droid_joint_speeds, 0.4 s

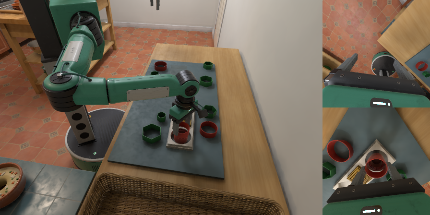R joints 101 110 -104 100 -94 87 -122, 320 -713 885, 0 0 -100, -92 -38 0, 65. L joints 110 49 -95 95 103 -98 46, 602 292 1080, 0 0 -100, 0 -100 0, 110. Torso joints 581. Base. Camera 42 -1161 1448, 29 69 -66, 92 -39 0

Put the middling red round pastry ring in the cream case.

[-0.01, -0.01, -0.02, -0.03, 0.01, -0.02, -0.02, 0.46, 0.00, 0.00, 0.00, 0.00, 0.00, 0.00, 0.00, 0.00, 0.000, 0.000, 0.000, 0.000]
